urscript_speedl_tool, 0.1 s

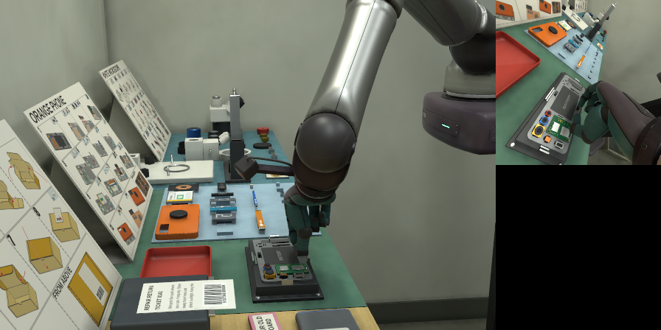R 70 365 852, -1 100 5, -8 -5 100, 7, tips 18 31 107, 18 62 108, 6 44 73, -10 40 63, -21 40 56. Base. Camera 406, -1 25 97, 100 2 0

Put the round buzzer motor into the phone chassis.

speedl(in_tool([-0.028, 0.277, 0.014, 0.00, 0.00, 0.00]), a=5)
rq_move(234)
set_thumb([0.000, 0.000, 0.000])
set_index([0.000, 0.000, 0.000])
set_middle([0.000, 0.000, 0.000])
set_ring([0.000, 0.000, 0.000])
set_little([0.000, 0.000, 0.000])
set_base([0.000, 0.000, 0.00])
